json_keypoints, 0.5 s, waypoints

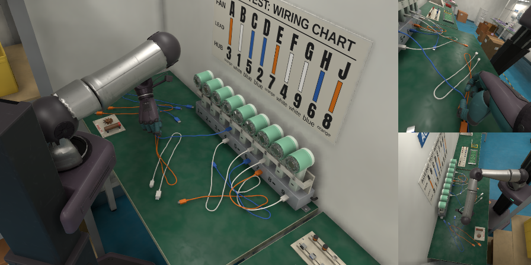R 482 -98 32, 7 -25 -97, -96 -29 1, 10, tips 17 29 106, 18 65 107, 6 43 74, -10 40 66, -21 39 60. Base. Camera -459 -472 901, 73 17 -66, 24 -97 1
{"arm": {"points": [473.6, -68.0, 147.7, 496.5, -93.8, 31.8, 467.6, -102.6, 31.9], "thumb": [17.4, 29.0, 106.3], "index": [17.5, 64.9, 107.3], "middle": [6.2, 43.3, 73.8], "ring": [-9.8, 40.3, 66.2], "little": [-21.3, 39.4, 59.7]}, "base": [0.0, 0.0, 0.000]}

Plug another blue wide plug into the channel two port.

{"arm": {"points": [462.6, -88.7, 125.3, 485.4, -114.5, 9.4, 456.1, -122.6, 9.4], "thumb": [17.5, 28.5, 106.3], "index": [17.1, 65.0, 107.3], "middle": [6.1, 43.4, 74.0], "ring": [-9.8, 40.3, 66.3], "little": [-21.1, 39.4, 59.8]}, "base": [0.1, -0.1, 0.000]}
